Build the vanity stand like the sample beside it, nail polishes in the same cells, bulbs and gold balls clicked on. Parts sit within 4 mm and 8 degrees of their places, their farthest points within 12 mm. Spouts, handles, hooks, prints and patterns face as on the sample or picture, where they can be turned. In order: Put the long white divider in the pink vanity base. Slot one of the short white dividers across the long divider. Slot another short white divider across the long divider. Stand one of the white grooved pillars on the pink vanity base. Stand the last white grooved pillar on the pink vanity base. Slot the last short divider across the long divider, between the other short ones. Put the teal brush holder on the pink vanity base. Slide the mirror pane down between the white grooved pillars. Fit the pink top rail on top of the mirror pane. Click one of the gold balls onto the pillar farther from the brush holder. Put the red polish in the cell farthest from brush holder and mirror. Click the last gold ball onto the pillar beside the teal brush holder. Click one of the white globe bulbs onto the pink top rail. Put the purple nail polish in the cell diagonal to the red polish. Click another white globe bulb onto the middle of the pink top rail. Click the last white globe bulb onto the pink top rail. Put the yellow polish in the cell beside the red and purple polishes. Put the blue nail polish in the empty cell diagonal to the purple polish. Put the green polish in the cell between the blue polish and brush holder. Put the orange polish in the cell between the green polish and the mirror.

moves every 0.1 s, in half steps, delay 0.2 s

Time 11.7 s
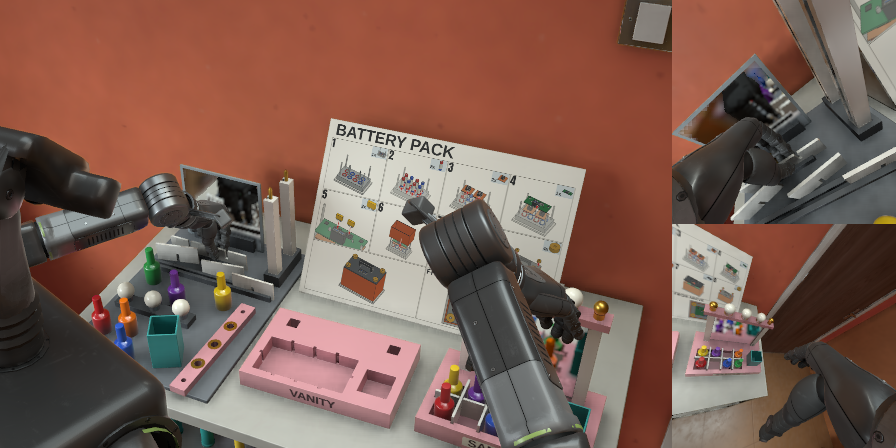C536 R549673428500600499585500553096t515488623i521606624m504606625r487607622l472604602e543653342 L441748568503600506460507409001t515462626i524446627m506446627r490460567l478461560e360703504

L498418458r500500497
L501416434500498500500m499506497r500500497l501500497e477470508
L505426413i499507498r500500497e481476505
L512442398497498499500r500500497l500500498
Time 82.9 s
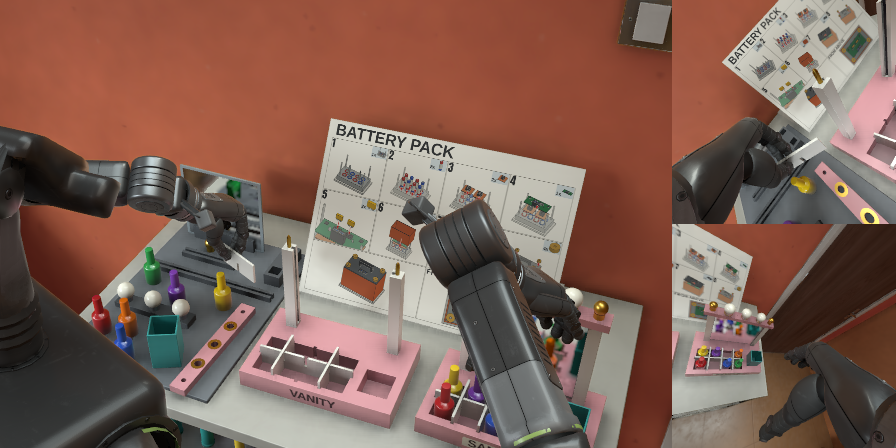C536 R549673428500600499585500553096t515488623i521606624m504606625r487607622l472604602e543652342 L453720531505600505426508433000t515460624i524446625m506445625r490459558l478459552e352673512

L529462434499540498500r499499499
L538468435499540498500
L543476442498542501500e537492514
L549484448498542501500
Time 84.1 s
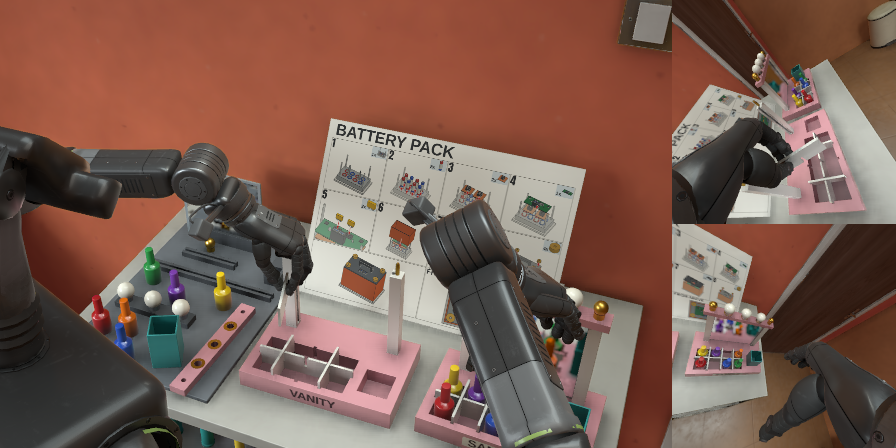C536 R549673428500600499585500553096t515488623i521606624m504606625r487607622l472604602e543652342 L479714501507600499401507514000t515460624i524446625m506445625r490458556l478458551e375674517

L516580498501522497500e523536492
L506560500e511524494
L499532498
L497512499
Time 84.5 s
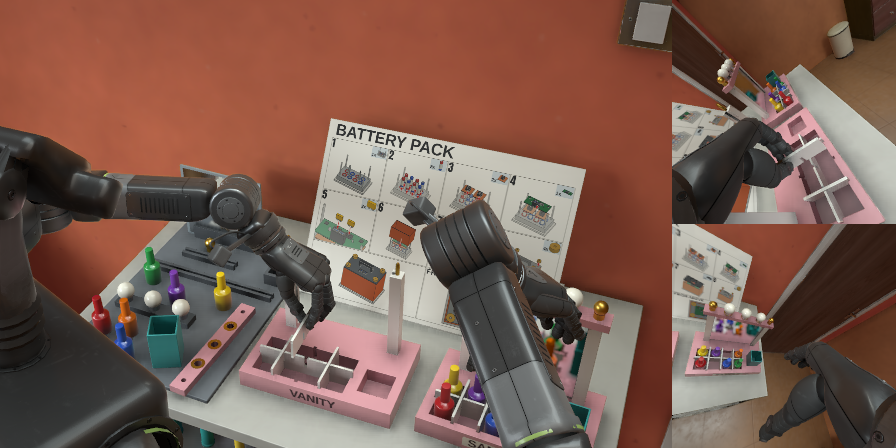C536 R549673428500600499585500553096t515488623i521606624m504606625r487607622l472604602e543653342 L486729499506600497407507535000t515460624i524446625m506445625r490458556l478458551e384682516

hold
hold
L498500501
L498504501498500501500
L498508501
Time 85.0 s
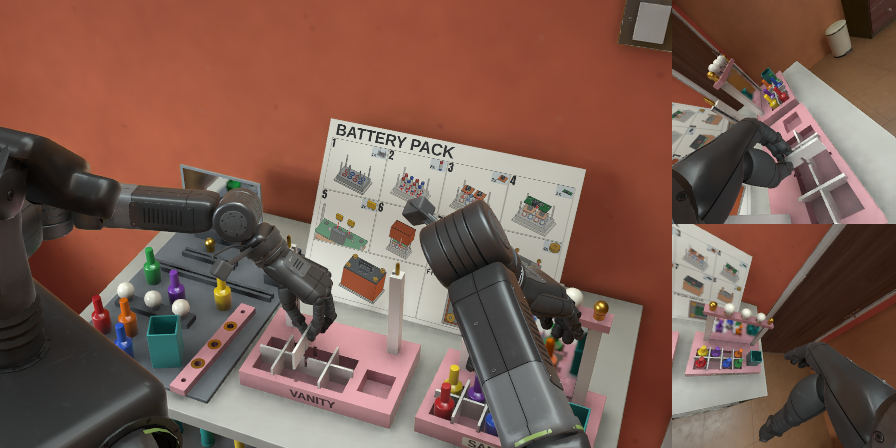C536 R549673428500600499585500553096t515488623i521606624m504606625r487607622l472604602e543653342 L486735499507600498407507537000t515460624i524446625m506445625r490458556l478458551e384684516

L500510500498500501500
L500510500
L500510500t502489496i498507497r500499500
L498510501
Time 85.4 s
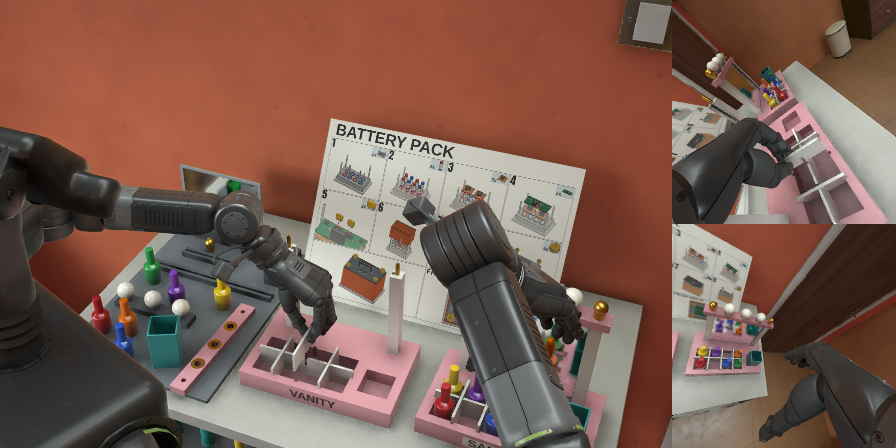C536 R549673428500600499585500553096t515488623i521606624m504606625r487607622l472604602e543653342 L487737500507600497407507537000t515460624i524446625m506445625r490458556l478458551e385685515

L497510499
L497508497508498497500
L496508495513500495500
L497508497
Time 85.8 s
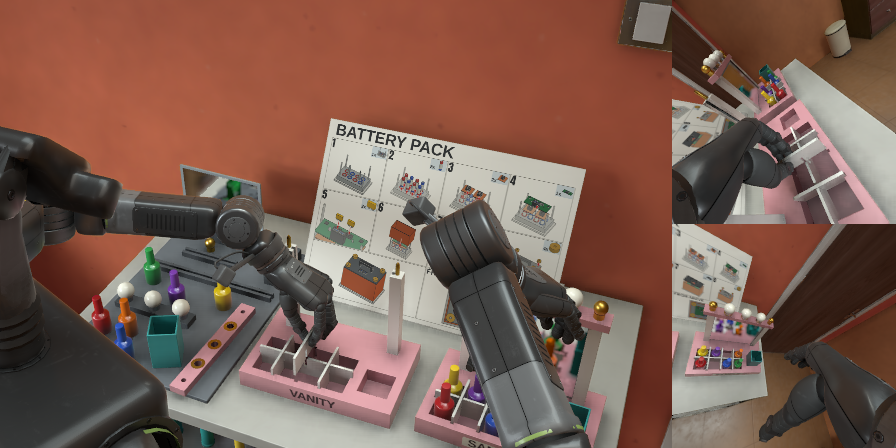C536 R549673428500600499585500553096t515488623i521606624m504606625r487607622l472604602e543653342 L487739500507600496407507537000t515460624i523446625m506446625r490457556l478458551e385686515

L497510499504500499500
L497508499
L497504497
L497502497498500501500
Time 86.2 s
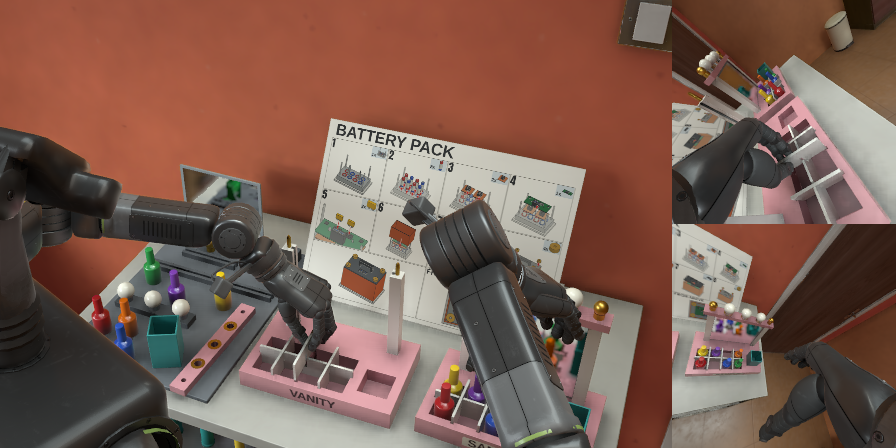C536 R549673428500600499585500553096t515488623i521606624m504606625r487607622l472604602e543653342 L487741499509600502407507537000t515460624i523446625m506446625r490457556l478458551e384687515

L499504503492500503500
L501506504489500504500
L501508502491500503500
L500508500
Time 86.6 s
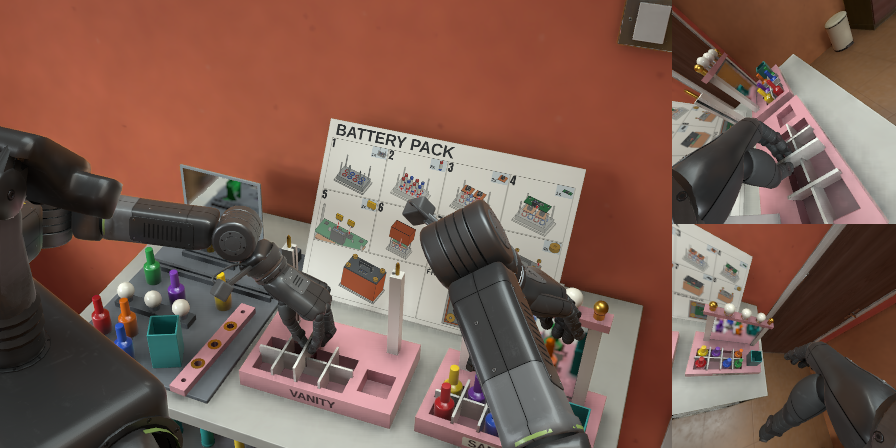C536 R549673428500600499585500553096t515488623i521606624m504606625r487607622l472604602e543653342 L486743499508600502407507536000t515460624i523446625m506446625r490457556l478458551e384687515

L498510501
L498510501
L497510499
L497510499
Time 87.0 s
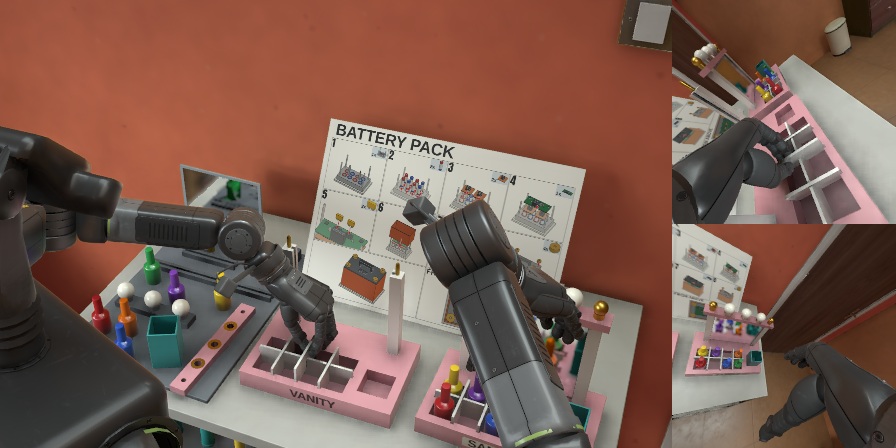C536 R549673428500600499585500553096t515488623i521606624m504606625r487607622l472604602e543653342 L487745500506600496407507536000t515460624i523446625m506446625r490457556l478458551e385689514

L497510499
L500508500
L500504500
hold
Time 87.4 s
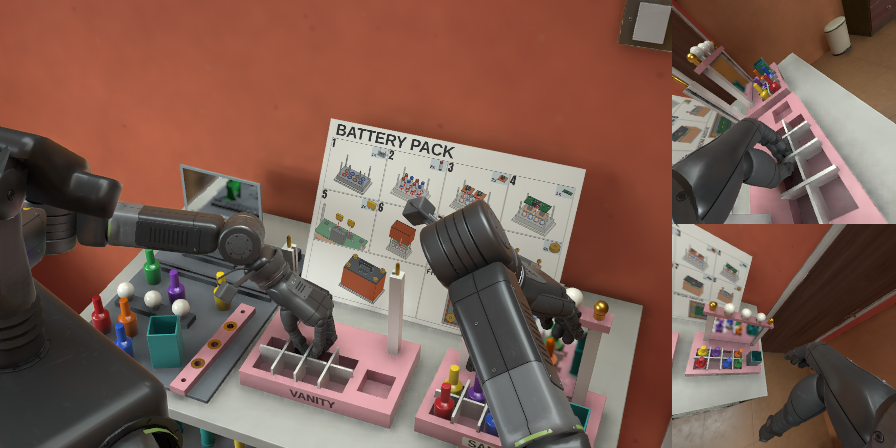C536 R549673428500600499585500553096t515488623i521606624m504606625r487607622l472604602e543653342 L487747500506600496407507536000t515460624i523446625m506446625r490457556l478458551e385690514

hold
Lt501492497i499504498m500504498
Lt500498499i500501499m500501499
Lt500501500i500499500m500499500
Lt500501500i500499500m500498500
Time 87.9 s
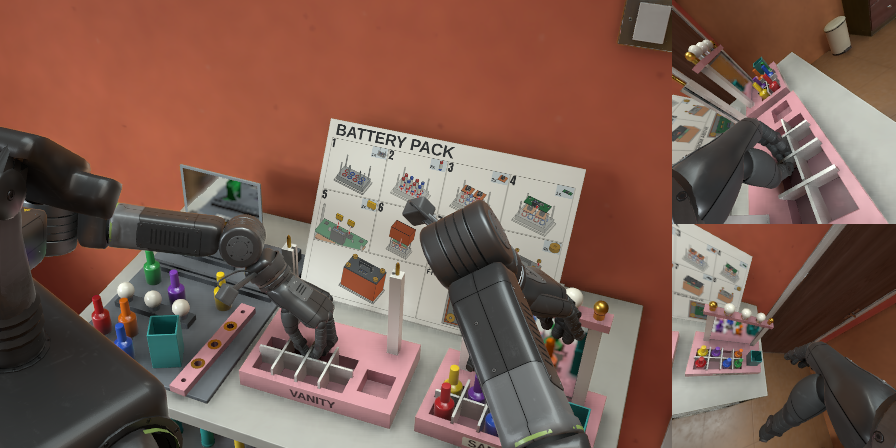C536 R549673428500600499585500553096t515488623i521606624m504606625r487607622l472604602e543653342 L487748500506600496407507536000t515460624i523446625m506446625r490457556l478458551e386690514

Lt500502500i500498500m500498500
Lt500502500i500498500m500497500
L497498499t500506500i500494500m500494500r500501502l500501501
Lr500502503l500502504
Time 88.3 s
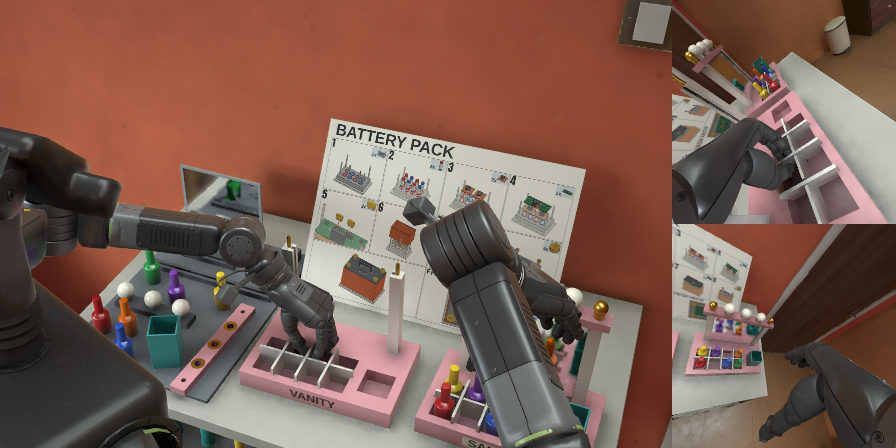C536 R549673428500600499585500553096t515488623i521606624m504606625r487607622l472604602e543653342 L487748500506600496407507536003t514462624i523444625m506444625r490457556l478458551e386690514

Lr500503504l501503504
Lr500501506l501501505
L497494499
L497474499r500500504l500500502
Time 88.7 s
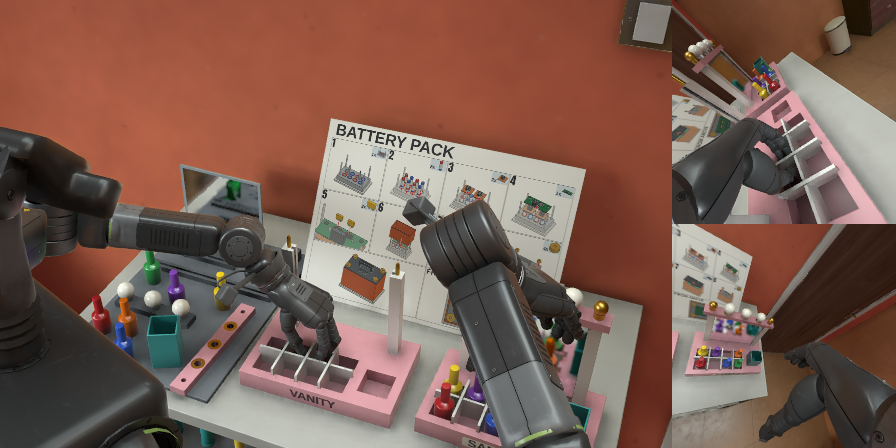C536 R549673428500600499585500553096t515488623i521606624m504606625r487607622l472604602e543653342 L487748500506600496407507536014t514468624i523438625m506438625r490460560l478461554e386690514

L498448501t501504500i500496500m500496500l500500502
L494416500500498500500t500510500i500490500m500490500r500500502e490458514
L485394499500494500500t500515500i500485500m500486500l500500502e482446515
L473384501500490500500t500517500i500483500m500483500r500500501e471442515
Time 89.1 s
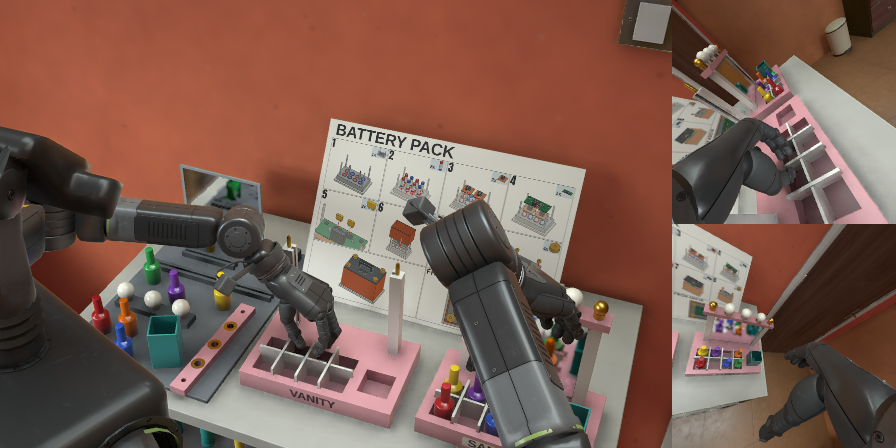C536 R549673428500600499585500553096t515488623i521606624m504606625r487607622l472604602e543653342 L486742500506600496407507536019t515470624i523436625m506436625r490460565l478461558e385688514

L458386502501488502500t500517500i500484500m500484500l501500501
L434406505501486504500
L413426506501484504500
L395466508499482503500
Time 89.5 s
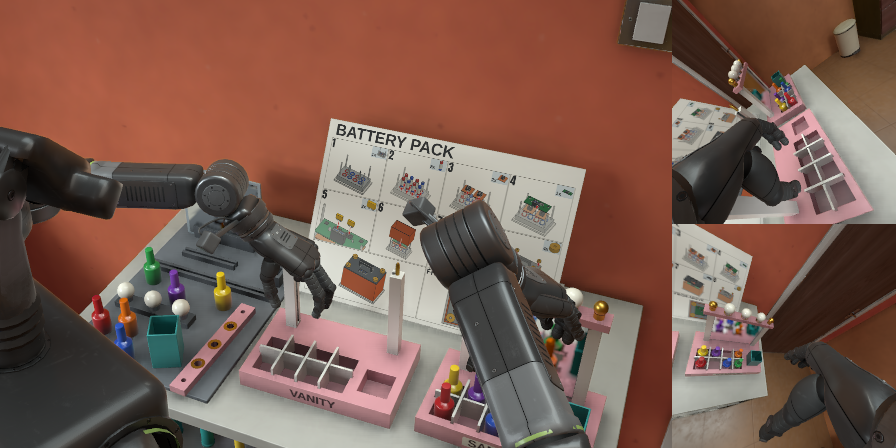C536 R549673428500600499585500553096t515488623i521606624m504606625r487607622l472604602e543653342 L480720500506600497405506529059t515490624i523416625m507416625r490460566l479461559e379677517

L388500507499482503500
L386528507501484504500
L388542507501484504500
L390548508501484504500
